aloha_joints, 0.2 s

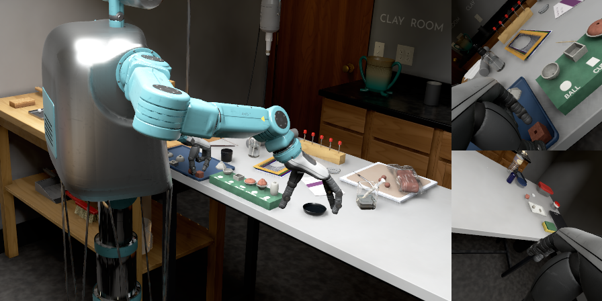R joints 77 108 -92 127 53 -52 58, 323 -504 222, 0 1 -100, 91 -42 0, 96, tips 15 -12 123, 21 106 124, 4 106 125. L joints 48 45 -97 123 8 -89 110, 337 192 35, 0 0 -100, -94 -35 0, 16, tips 15 -25 124, 15 -69 125, 6 -43 74. Torso joints 570. Base. Camera -394 -1588 829, 39 85 -35, 91 -41 4
[0.832, 0.791, -1.689, 2.148, 0.142, -1.555, 1.917, 0.17, 0.015, -0.025, 0.124, 0.015, -0.069, 0.125, 0.006, -0.043, 0.074, 1.350, 1.889, -1.600, 2.212, 0.929, -0.910, 1.019, 1.00, 0.015, -0.012, 0.123, 0.021, 0.106, 0.124, 0.004, 0.106, 0.125, 0.570, 0.000, 0.000, 0.000]

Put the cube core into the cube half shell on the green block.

[0.819, 0.784, -1.692, 2.125, 0.127, -1.540, 1.921, 0.17, 0.015, -0.024, 0.124, 0.015, -0.068, 0.125, 0.006, -0.043, 0.074, 1.350, 1.889, -1.600, 2.212, 0.929, -0.910, 1.018, 1.00, 0.015, -0.012, 0.123, 0.021, 0.106, 0.124, 0.004, 0.106, 0.125, 0.571, 0.000, 0.000, 0.000]
